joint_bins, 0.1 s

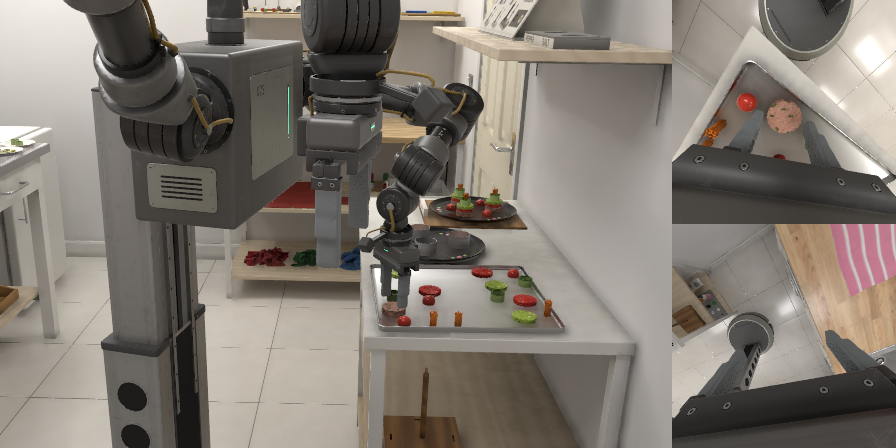R joints -9 131 13 111 -75 38 124, 386 -508 1302, 0 0 -100, 0 -100 0, 110. L joints 80 30 -119 133 -69 -29 50, 320 219 923, 0 0 -100, -65 76 0, 57. Torso joints 872. Base. Camera 541 -1146 1521, -24 92 -30, 97 25 2

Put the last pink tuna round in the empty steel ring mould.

128 128 128 128 128 128 128 255 126 128 128 125 129 127 125 125 128 128 128 128
